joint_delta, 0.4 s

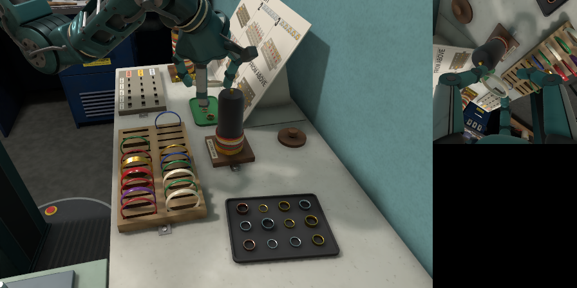R joints 29 38 90 41 -96 151, 565 -153 1010, 6 22 -97, -93 -33 -14, 64, tips 0 -44 153, 29 16 151, -39 22 152. Torso joints 706. Base. Camera 536 -700 1325, 7 76 -64, 100 -8 1

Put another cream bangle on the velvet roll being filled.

R544539287655646496485t500508499i500500500m510494498
